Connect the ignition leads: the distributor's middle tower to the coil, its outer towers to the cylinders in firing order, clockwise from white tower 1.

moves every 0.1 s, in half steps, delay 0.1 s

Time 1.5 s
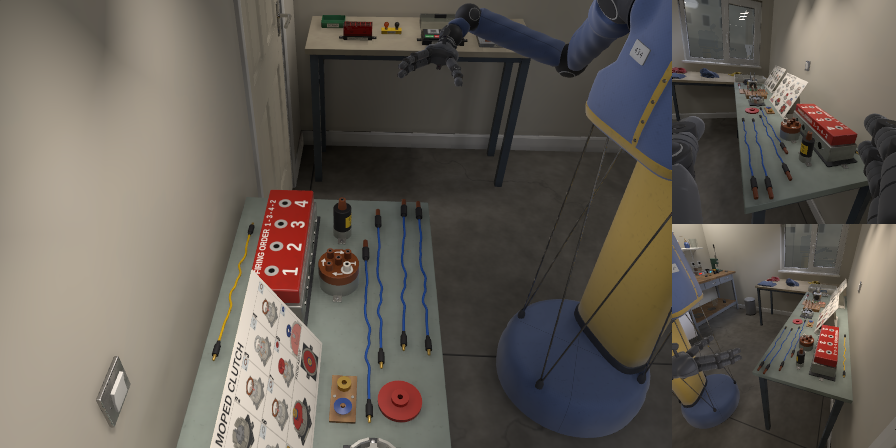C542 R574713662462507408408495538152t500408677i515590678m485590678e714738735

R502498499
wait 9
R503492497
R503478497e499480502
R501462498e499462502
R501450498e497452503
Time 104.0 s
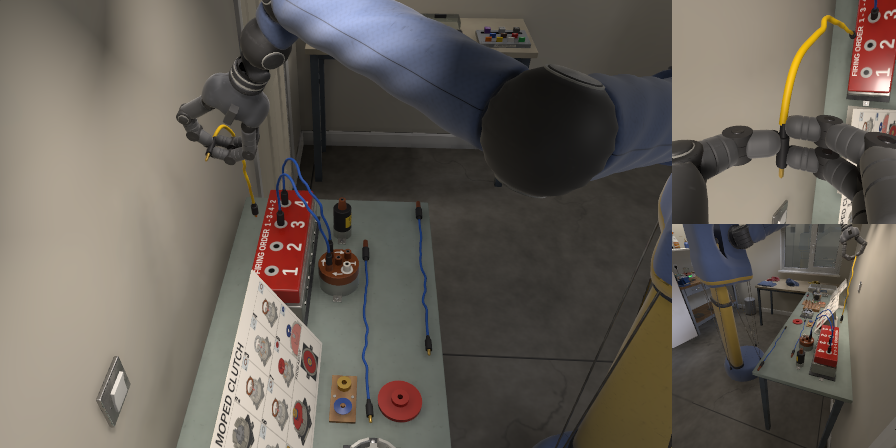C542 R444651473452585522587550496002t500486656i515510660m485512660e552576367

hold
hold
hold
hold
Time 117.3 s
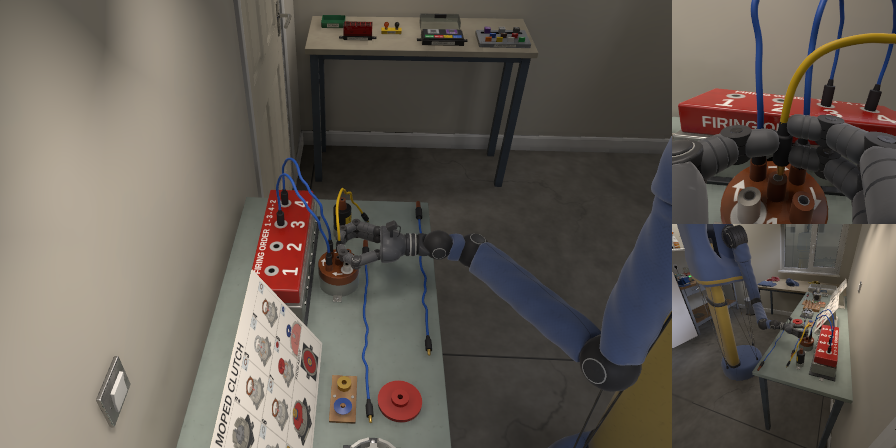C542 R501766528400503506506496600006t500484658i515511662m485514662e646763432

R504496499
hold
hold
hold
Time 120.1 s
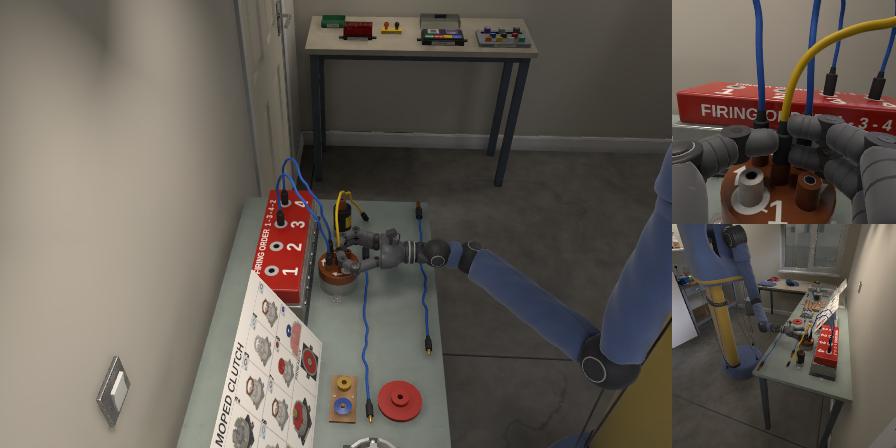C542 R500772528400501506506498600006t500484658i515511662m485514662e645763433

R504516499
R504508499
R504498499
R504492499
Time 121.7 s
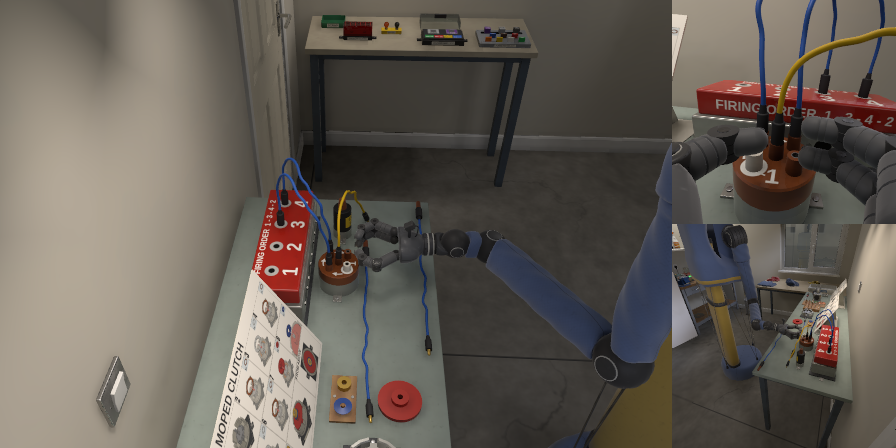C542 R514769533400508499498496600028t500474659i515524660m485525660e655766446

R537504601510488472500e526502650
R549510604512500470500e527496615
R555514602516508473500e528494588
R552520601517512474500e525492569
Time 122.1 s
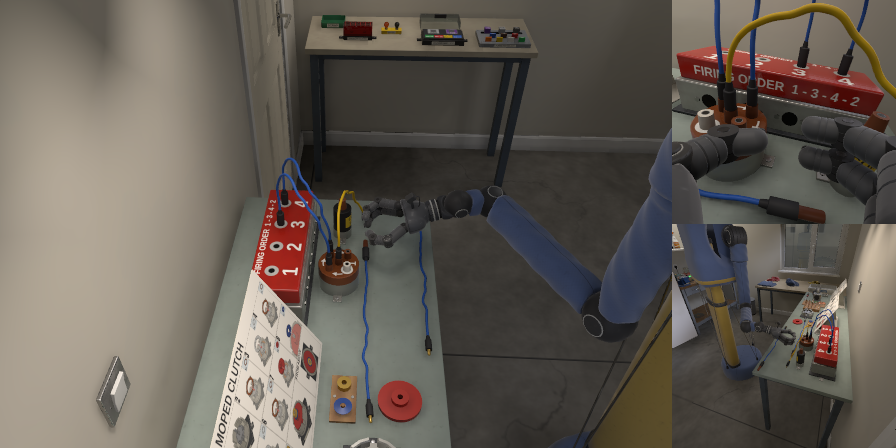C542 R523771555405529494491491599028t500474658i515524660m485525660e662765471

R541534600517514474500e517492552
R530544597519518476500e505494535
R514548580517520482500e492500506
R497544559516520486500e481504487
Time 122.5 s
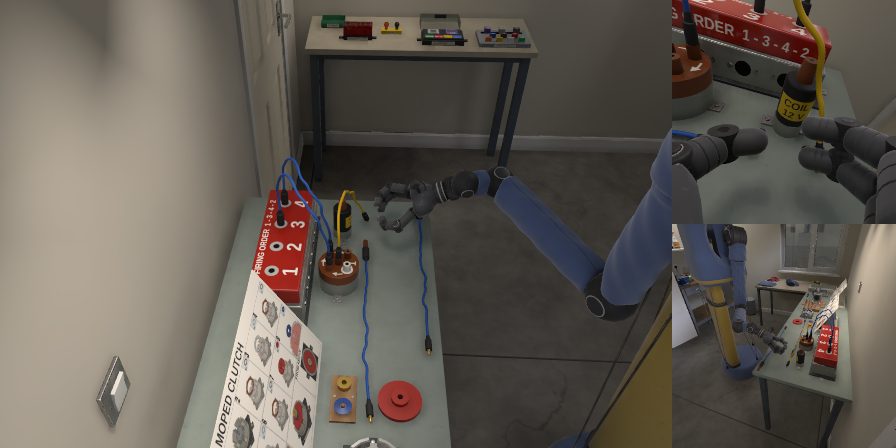C542 R531780578412546509499479598028t500474658i515524660m485525660e664764479

R486532536513516489500e474504481
R485520519508512494500
R490508506
hold
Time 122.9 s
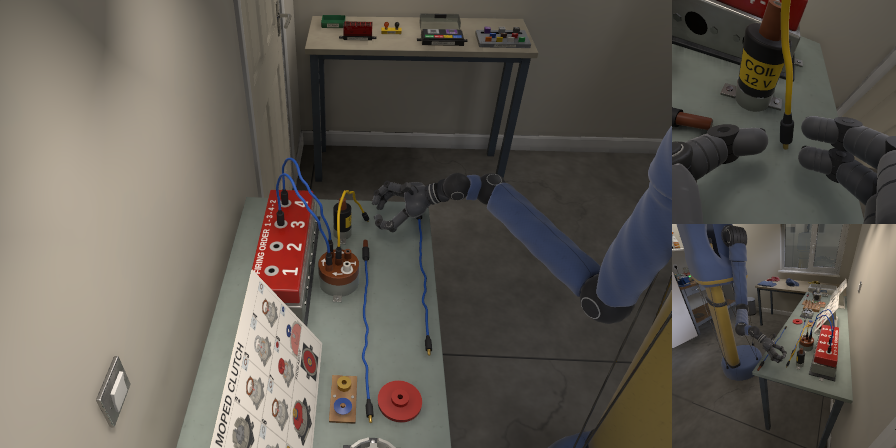C542 R529787586416550521506472596028t500474659i515524660m485525660e660765476

hold
hold
hold
hold
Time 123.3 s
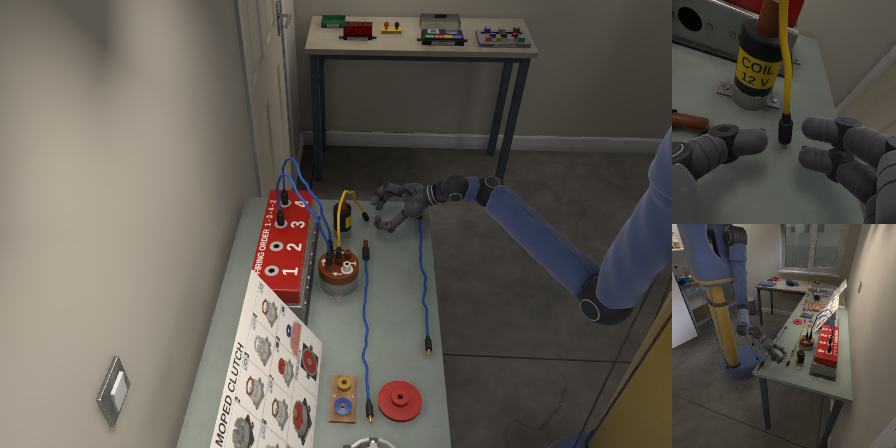C542 R529788586416550521507471596028t500474659i515524660m485525660e660765476

R497498495
hold
hold
R500498500
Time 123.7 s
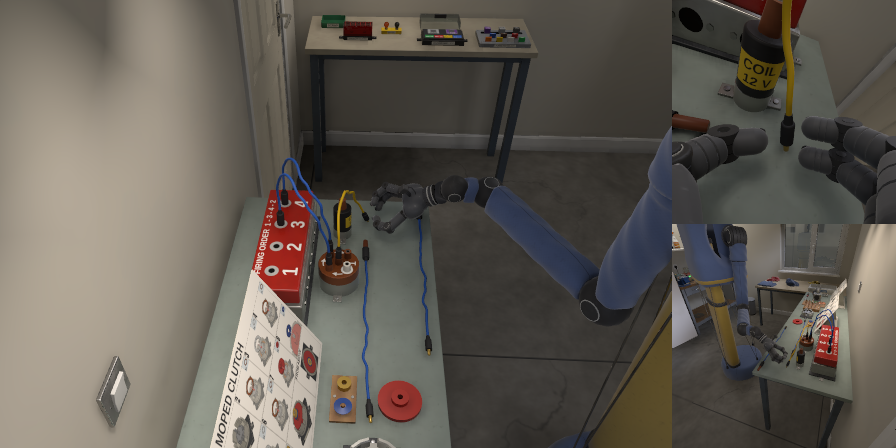C542 R528788585416550521507471595028t500474659i515524660m485525660e660765476

R497502505498492501500
R491506510495482505500
R492510514494476509500
R490510514494478509500
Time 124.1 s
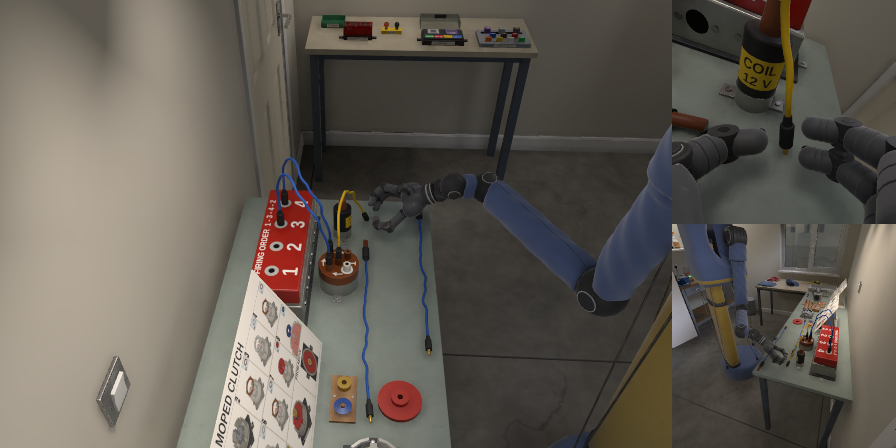C542 R526789587413548511497474597028t500474659i515524660m485525660e660763486

R485510508497486505500
R477508502
R478510496
R482506497
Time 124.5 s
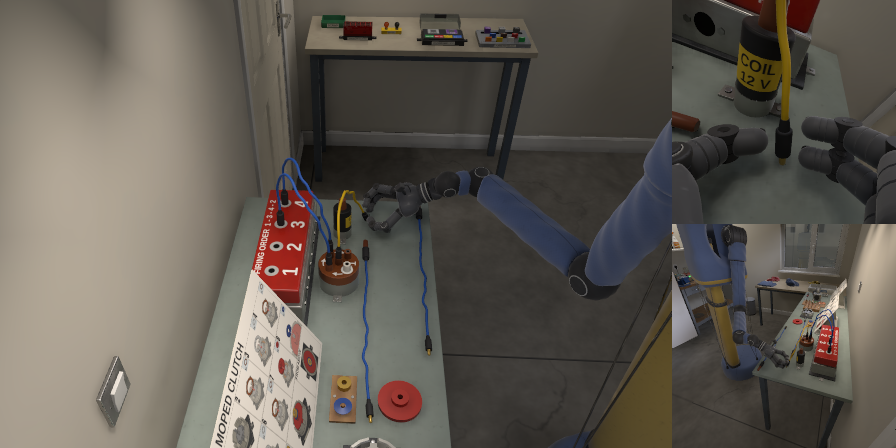C542 R522792588411546504492475597028t500474659i515524660m485525660e658761493

R490502497
hold
hold
hold
R500496500501500498500
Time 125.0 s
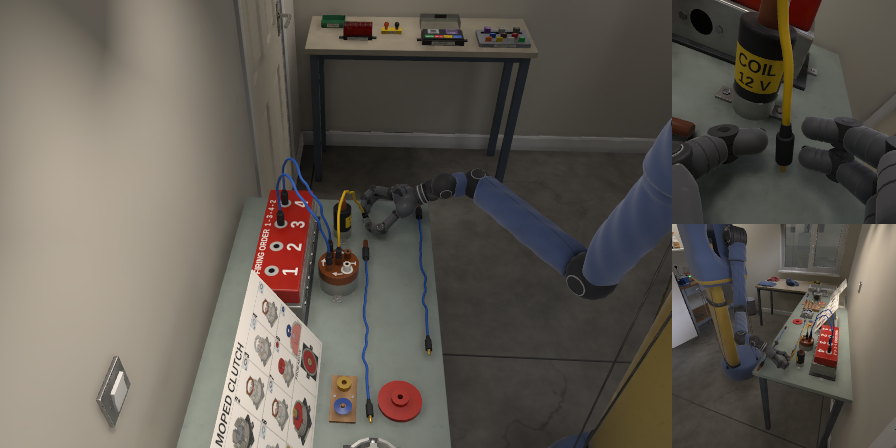C542 R521793588411546504492475597028t500474659i515524660m485525660e657761493

Rt500504500i500496500m500496500
Rt500505500m500495500
Ri500496500m500495500
Rt500503500i500496500m500495500
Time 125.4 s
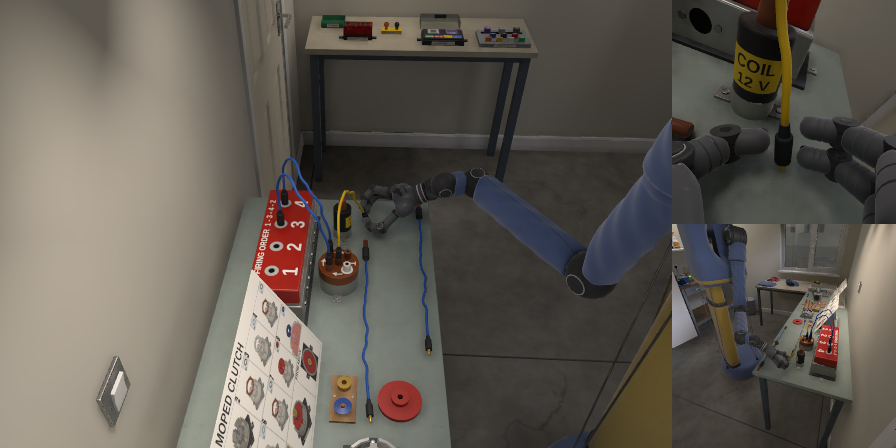C542 R520793588412547504492475597021t500478658i515521660m485521660e657761493

Rt500503500i500496500m500495500
Ri500496500m500495500
Rt500503500i500496501m500495500
Rt500499500i500496501m500501500
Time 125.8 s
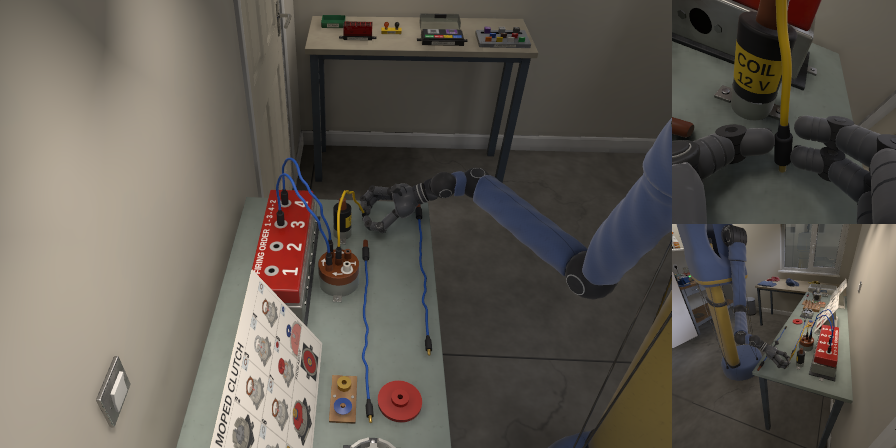C542 R520793588412546504492475597014t500481659i515517660m485516660e657761493

Ri500495501m500501500
Ri500495500
Ri500494500
Ri500494500
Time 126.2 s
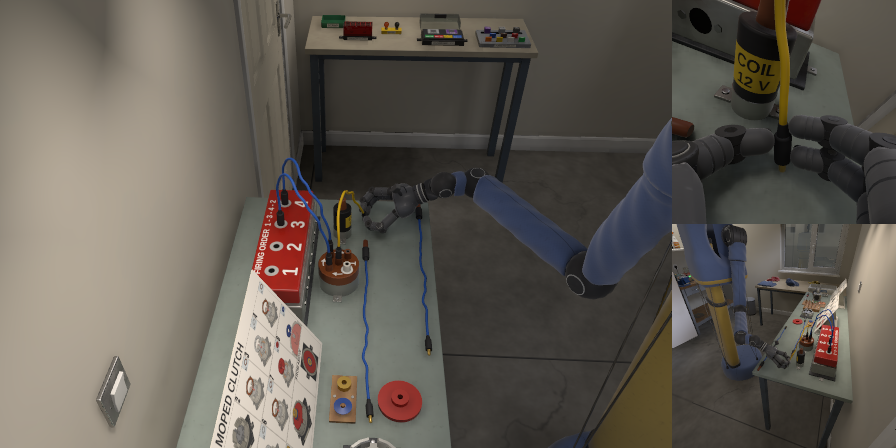C542 R520793588412546504492475597013t500479659i515512661m485517660e657761493

Rt500506498i500497498m500496498
Rt500515492i500491493m500489494
Rt500523486i500484488m500482490
Rt500523485i500481488m500480489
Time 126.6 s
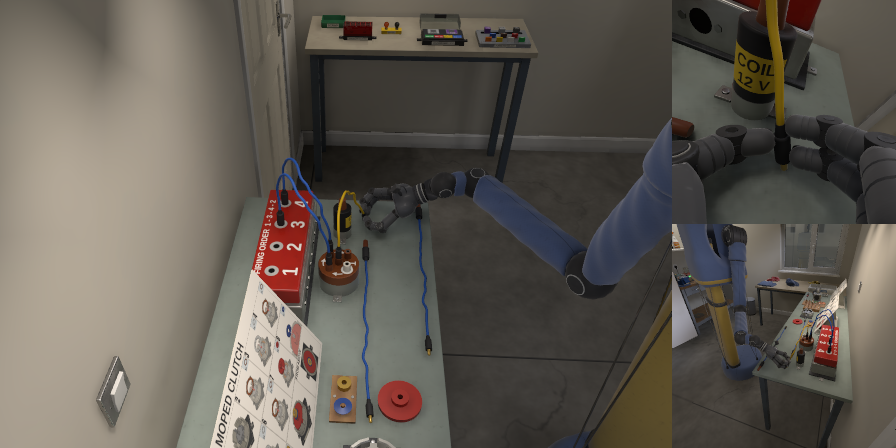C542 R520793588412546504492475597007t500483658i515510660m485515660e657761493

hold
Rt500521487
Ri500481489m500482490
hold
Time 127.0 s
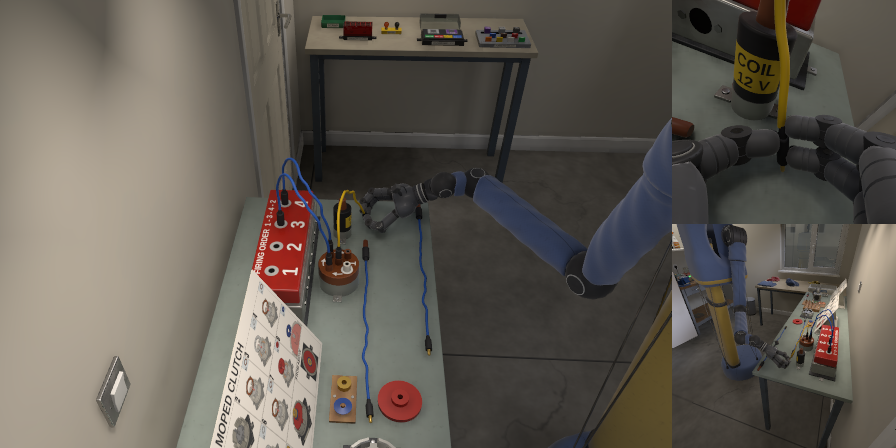C542 R520793588412546504492475597003t500486657i515509660m485513659e657761493

hold
R502482499t500521486i500480488m500481489
R502462499e490498506
R501440496497500505500
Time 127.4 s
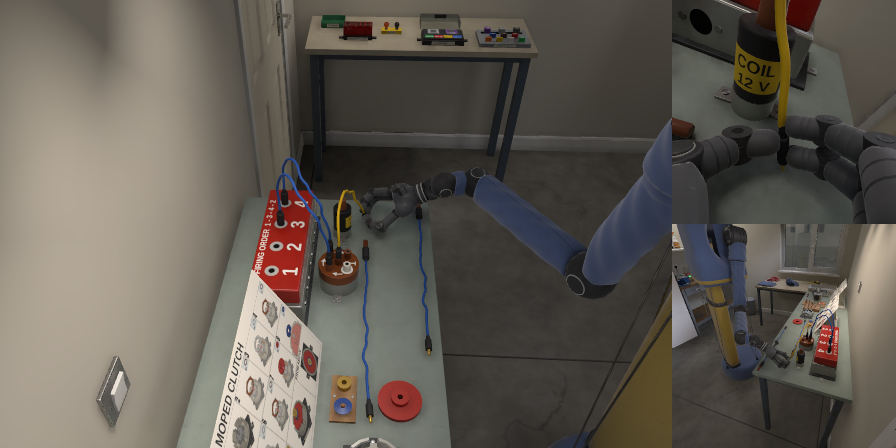C542 R521791588412547504492475597003t500486657i515509660m485513660e656761493

R500422492493502512500
R498402485487500519500
R494386478482498522500
R477384471477496525500e494494523
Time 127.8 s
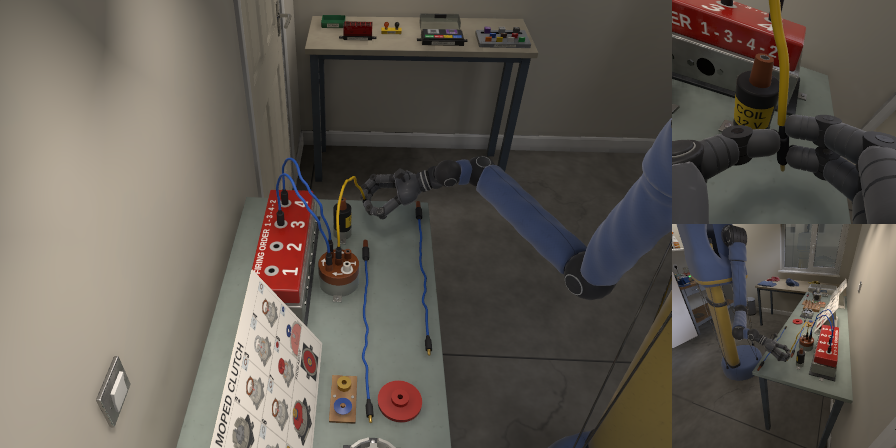C542 R520772586407537502495482598003t500486657i515509660m485513660e655761493

R458394464475494524500e481492524
R443424466474492520500
R434458470477490515500e459488528
R444488479483492508500e486488538
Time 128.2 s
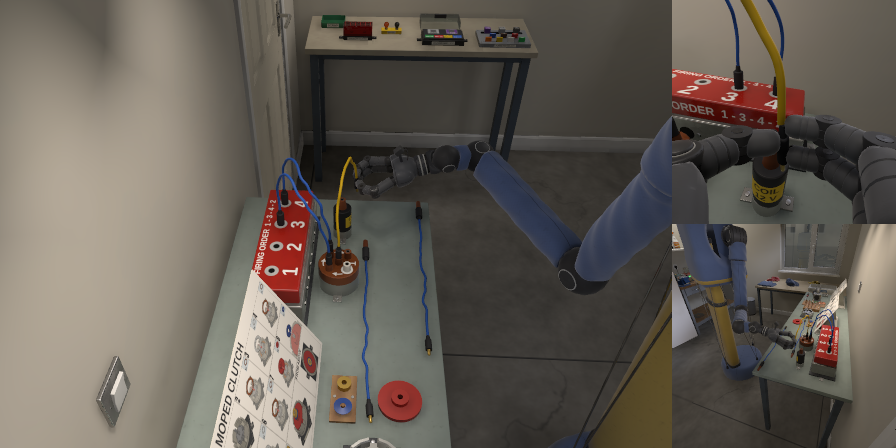C542 R510752579403522493492500600003t500486657i515509660m485513660e649759498

R462500488491494504500e494490531
R485504494
R497498497500500500500
hold
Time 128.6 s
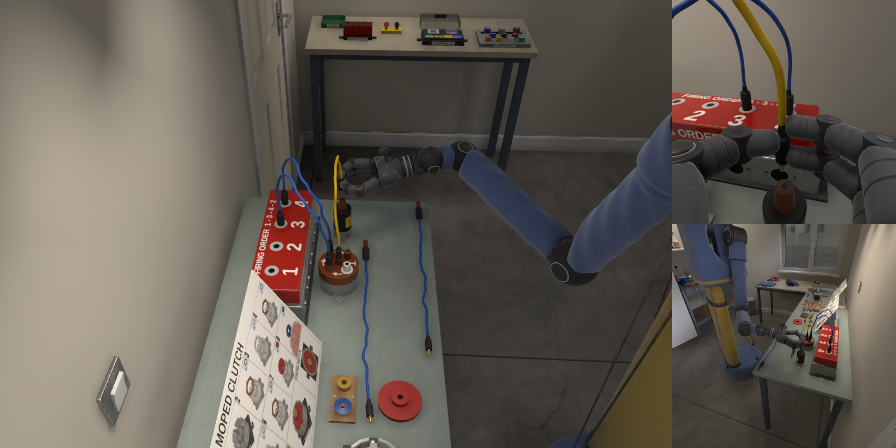C542 R502753577403519488489506599003t500485658i515509661m485513660e649758501

hold
hold
R506508502499500502500
R512516503501500504500t500523485i500478486m500480488
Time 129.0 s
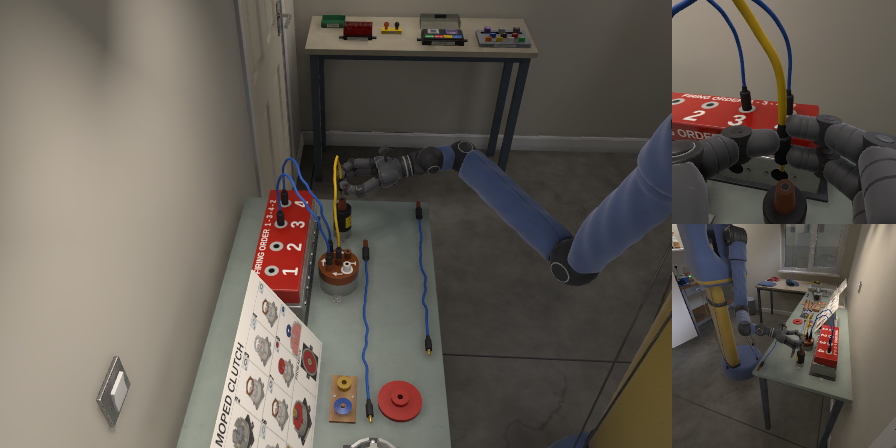C542 R502753577403519488489505599004t500485658i515510661m485513660e649758501

R510514501501500504500
R504510499
hold
hold
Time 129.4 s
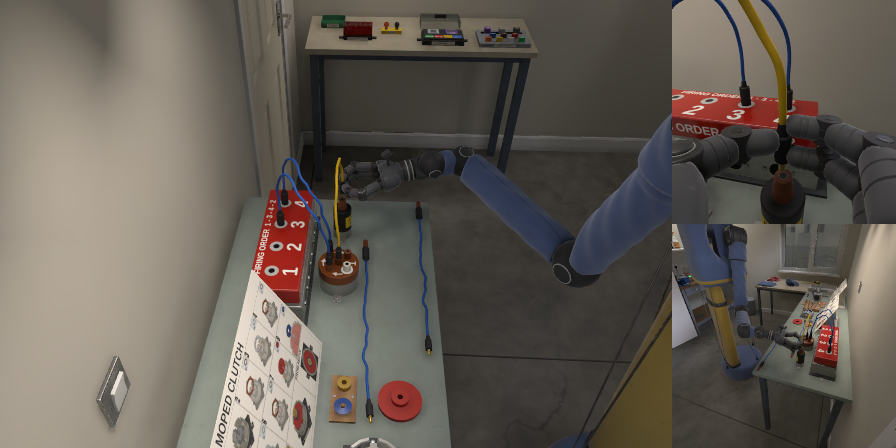C542 R504756578402517488489505599004t500485658i515510662m485514661e650759500

hold
R502500499
R502502499
R502502499
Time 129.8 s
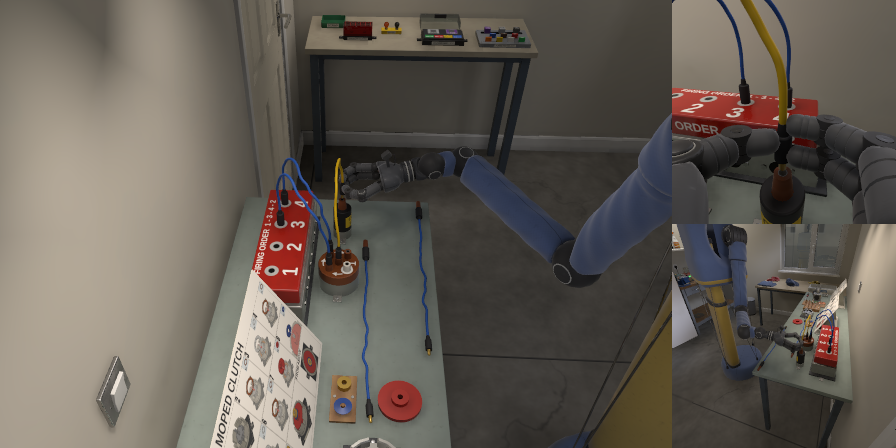C542 R504757578402517488489505599005t500485658i515510662m485514661e650759500

R501504498
R501506498
R501506498
R502506499
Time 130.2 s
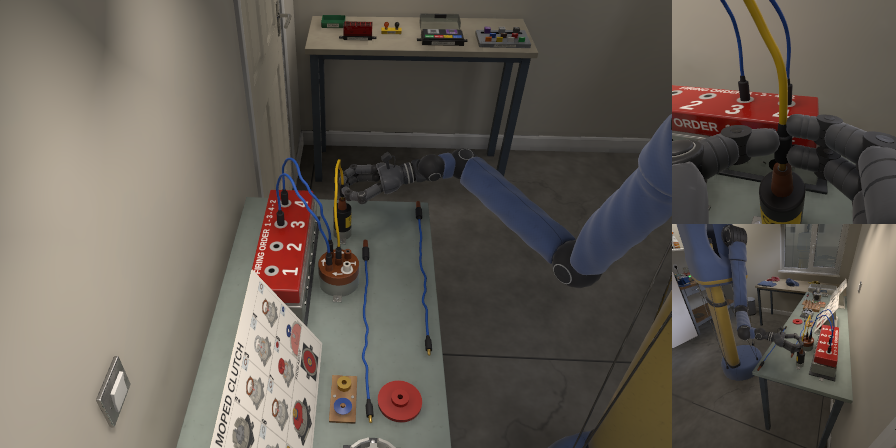C542 R504759578402517488489505599005t500485659i515510662m485514661e650759500

R503506497
hold
hold
R501508498
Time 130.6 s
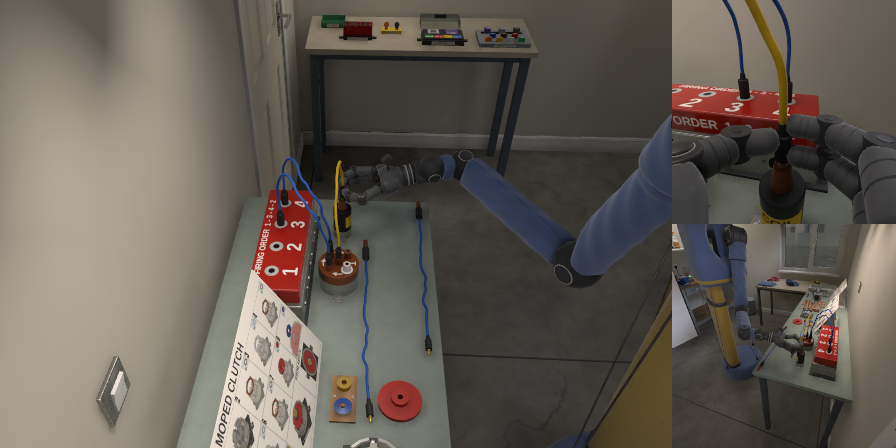C542 R504759578402517488489505599005t500484659i515510662m485514662e650759500

R501516498
R502518499
R503520497
R501526496
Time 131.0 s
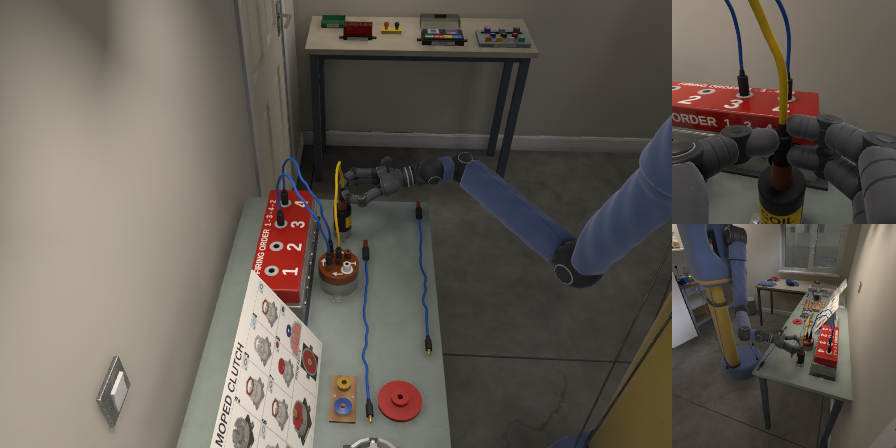C542 R504762578402517488489505599005t500484659i515510662m485514662e650759500

R503524497
R503526497
hold
hold
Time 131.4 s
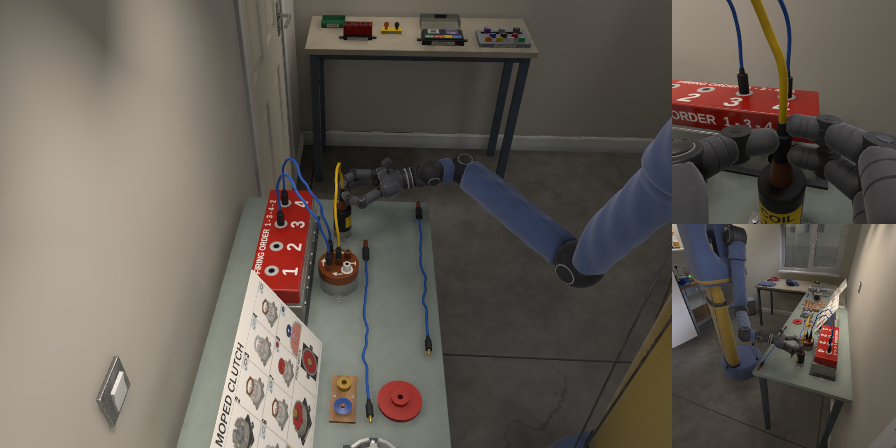C542 R504762578402516488489504599006t500484659i515510663m485514662e650759500

R503516497
R503508497
R503500497e494500498
R503492497e492498498
